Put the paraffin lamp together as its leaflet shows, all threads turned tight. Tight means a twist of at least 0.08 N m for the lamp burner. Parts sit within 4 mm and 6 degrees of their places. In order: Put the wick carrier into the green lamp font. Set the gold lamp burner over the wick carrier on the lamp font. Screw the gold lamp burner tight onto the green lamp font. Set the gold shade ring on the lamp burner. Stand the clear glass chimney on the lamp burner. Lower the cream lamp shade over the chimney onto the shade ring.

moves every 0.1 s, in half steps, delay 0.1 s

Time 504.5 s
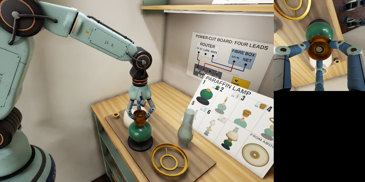C530 R504605380500600500413500550054t500466646i531517646m470518646e429504357

R500500500500608500500
R498500499500608500500
R498500499500606500500
R500500500500606500500
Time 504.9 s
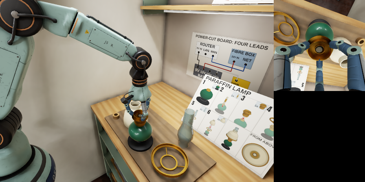C530 R504606380500600500477500597054t500466646i530517646m470518646e429503357

R500500500500608500500
R498500499500608500500
R498500499500606500500
R500500500500608500500
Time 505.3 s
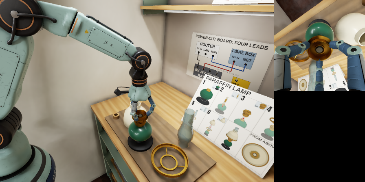C530 R504606380501600500563500578054t500466646i530517646m470518646e429503357

R499500502500606500500
R499500502500606500500
R499500502500608500500
R499500502500606500500
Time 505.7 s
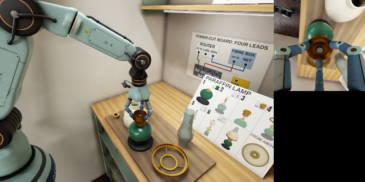C530 R504606380501600499600499508054t500466646i530517646m470518646e429503357

R499500502500606500500
R499500502500608500500
R499500502500608500500
R499500502500608500500
